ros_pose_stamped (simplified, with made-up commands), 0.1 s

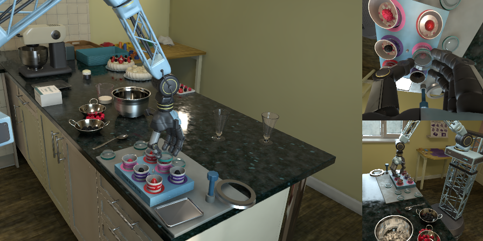R 673 -258 132, 3 -1 -100, 100 -9 3, 41, tips 0 -32 175, 30 27 177, 0 33 178, -30 26 177. Camera -228 -998 782, 73 55 -41, 61 -79 5
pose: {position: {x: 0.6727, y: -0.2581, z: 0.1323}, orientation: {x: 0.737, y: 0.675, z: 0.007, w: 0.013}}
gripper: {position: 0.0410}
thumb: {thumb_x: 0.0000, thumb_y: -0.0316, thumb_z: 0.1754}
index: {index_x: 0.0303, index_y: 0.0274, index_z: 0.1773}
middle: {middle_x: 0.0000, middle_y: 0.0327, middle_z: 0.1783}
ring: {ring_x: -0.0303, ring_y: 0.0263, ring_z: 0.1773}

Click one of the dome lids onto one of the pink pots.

pose: {position: {x: 0.6726, y: -0.2573, z: 0.1305}, orientation: {x: 0.738, y: 0.675, z: 0.006, w: 0.013}}
gripper: {position: 0.0261}
thumb: {thumb_x: 0.0000, thumb_y: -0.0282, thumb_z: 0.1745}
index: {index_x: 0.0303, index_y: 0.0272, index_z: 0.1773}
middle: {middle_x: 0.0000, middle_y: 0.0257, middle_z: 0.1766}
ring: {ring_x: -0.0303, ring_y: 0.0259, ring_z: 0.1772}
